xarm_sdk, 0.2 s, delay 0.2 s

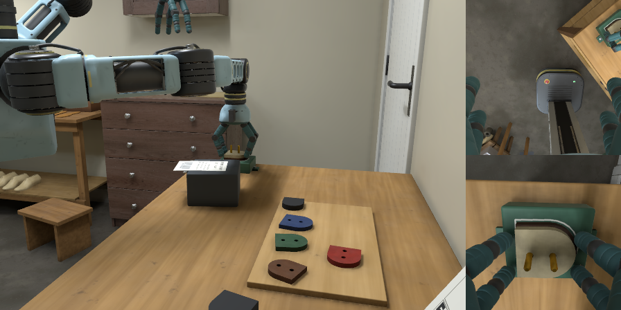R 585 -86 52, 0 0 -100, 68 -73 0, 55, tips 19 -35 131, 19 36 131, -19 35 131, -19 -36 131. L 528 157 386, 0 0 -100, 0 -100 0, 112, tips 19 66 131, 19 -66 131, -19 -66 131, -19 66 131. Base. Camera -64 -1004 335, 55 79 -25, 82 -57 0
right.set_servo_cartesian([584.6, -86.3, 51.8, 179.8, 0.1, 43.0])
right.set_gripper_position(421)
right.move_thumb(18.7, -35.4, 130.9)
right.move_index(18.6, 36.1, 130.9)
right.move_middle(-18.6, 35.3, 131.0)
right.move_ring(-18.6, -36.4, 130.8)
left.set_servo_cartesian([527.6, 157.1, 385.5, 180.0, 0.1, 0.0])
left.set_gripper_position(850)
left.move_thumb(18.5, 66.1, 131.1)
left.move_index(18.6, -66.1, 131.0)
left.move_middle(-18.6, -66.1, 131.0)
left.move_ring(-18.6, 66.1, 131.0)
base.move(0.0, 0.0, 0.0)

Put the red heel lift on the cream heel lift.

right.set_servo_cartesian([584.7, -86.1, 66.6, 179.8, 0.1, 42.5])
right.set_gripper_position(430)
right.move_thumb(18.7, -35.8, 131.0)
right.move_index(18.6, 36.7, 131.0)
right.move_middle(-18.6, 35.9, 131.0)
right.move_ring(-18.6, -37.2, 130.8)
left.set_servo_cartesian([527.7, 157.1, 385.4, 180.0, 0.1, 0.0])
base.move(-0.2, 0.1, 0.0)
